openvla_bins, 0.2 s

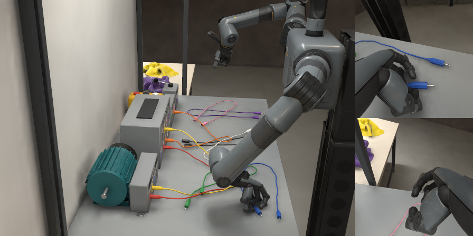R 194 -252 2185, -38 85 36, 38 -21 90, 10, tips 17 28 108, 26 64 109, 6 44 75, -13 40 67. L 258 304 1425, 19 98 7, -74 19 -65, 10, tips 17 -28 108, 26 -64 109, 6 -44 75, -13 -40 66. Base. Camera 847, 1 -92 -40

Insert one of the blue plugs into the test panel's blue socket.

128 128 128 128 128 128 26 128 128 128 128 128 128 128 128 128 128 128 128 128 131 129 128 128 128 26 128 128 128 128 128 128 128 128 128 128 128 128 128 128 128
